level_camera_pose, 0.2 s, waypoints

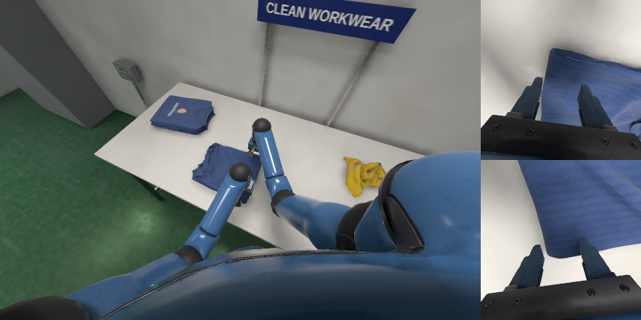R 90 726 511, 1 100 4, -93 0 37, 56. L 17 726 323, 7 99 15, -93 1 38, 56. Base. Head -15 56. Camera 1615, 0 83 56, 100 0 0
R522681378501600504407500537056 L504682331507599515407501538056 B500500500 E500500

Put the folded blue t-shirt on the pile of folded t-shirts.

R524688377500600505407499537056 L505688330507598516408501538056 E505499
